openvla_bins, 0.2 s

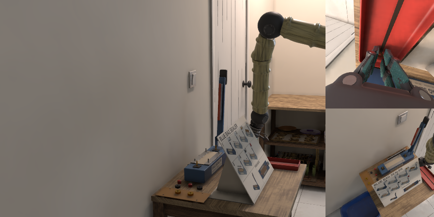R 421 247 2073, -27 90 33, -42 19 -88, 16. Base. Camera 691, -3 -98 -19

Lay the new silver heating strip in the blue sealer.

127 110 125 127 135 128 36 128 128 128
